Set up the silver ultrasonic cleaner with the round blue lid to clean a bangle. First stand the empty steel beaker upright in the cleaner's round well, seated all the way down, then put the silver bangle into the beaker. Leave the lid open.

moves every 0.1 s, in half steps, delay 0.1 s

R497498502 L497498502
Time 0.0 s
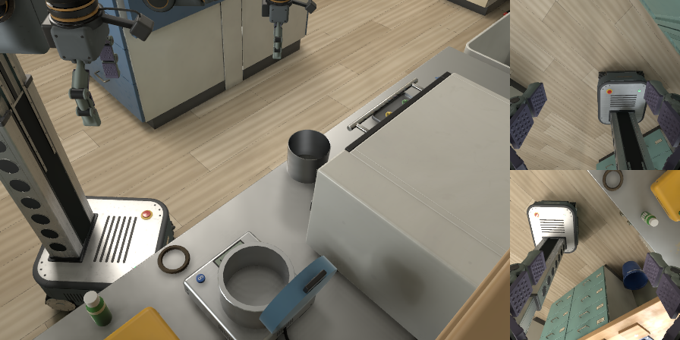C548 R441609387500600500495500400106e364563362 L518678531500600500496500400106e438637534

hold
R500498497500502497500
R507500493501504494500
R517502486501506492500
R527504479502508489500
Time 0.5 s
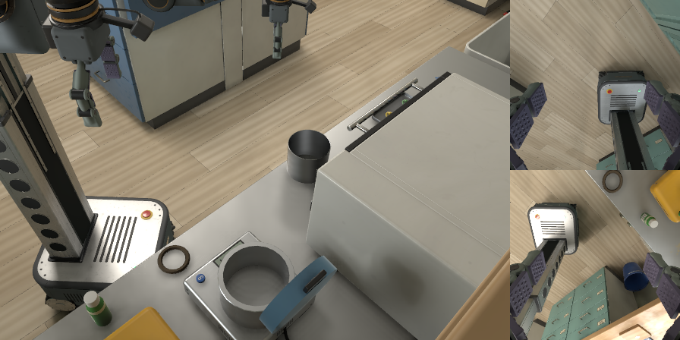C548 R442609386502600500494501400106e364564361 L518678531500600500496500400106e438637534

R536506472503510483500
R546508468503514480500
R554512462505518477500
R562518456507522475500
R569524451509528474500
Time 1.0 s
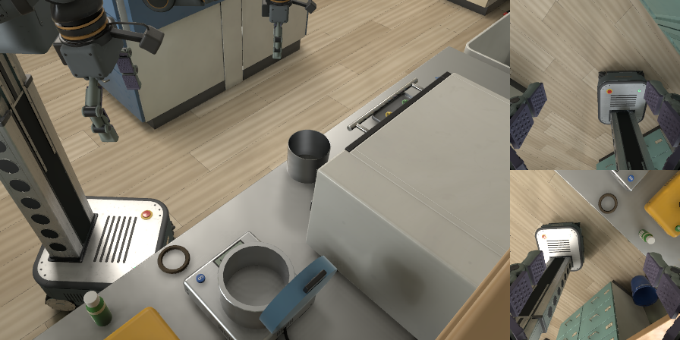C548 R451611379513599503486505401106e367574357 L518678531500600500496500400106e438637534

R575530450510530473500e543604484
R580538451511534475500e547612491
R584548453514538475500e556622500
R588560458517542478500e564630511
R591572465518544480500
